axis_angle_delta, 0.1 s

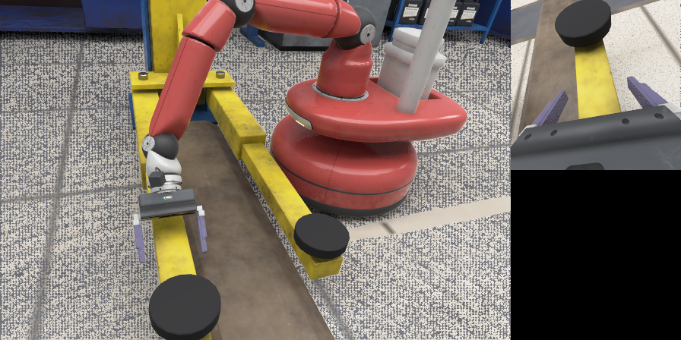R 609 359 138, 1 76 -65, 100 -1 0, 110. Camera 671 885 686, -32 -77 -55, -94 32 9

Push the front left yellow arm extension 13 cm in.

position: 0.1 2.0 -0.9; rotation: 0.30 -0.57 -0.76 0.2
